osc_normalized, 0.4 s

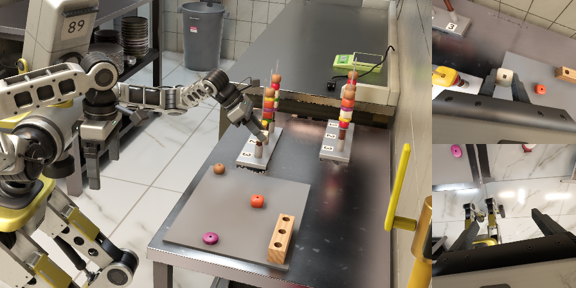R 279 -292 276, 0 0 -100, 0 -100 0, 110. L 587 195 154, 71 -5 -70, -7 -100 0, 30. Base. Camera 603 -1158 812, -10 88 -46, 99 14 5

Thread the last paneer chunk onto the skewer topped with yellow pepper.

[0.000, 0.000, 0.000, 0.000, 0.000, 0.000, -1.00, -0.217, 0.289, 0.431, -0.001, -0.003, -0.072, 0.49, 0.000, 0.000, 0.000]
